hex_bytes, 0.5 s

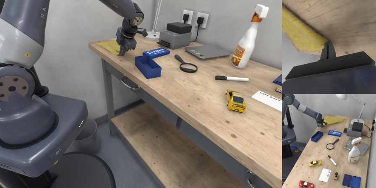R -89 305 785, -28 88 38, 54 47 -70, 2. Camera 1224, 2 59 81, 100 -4 0

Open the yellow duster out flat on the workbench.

8067C478B8068067EDC6F
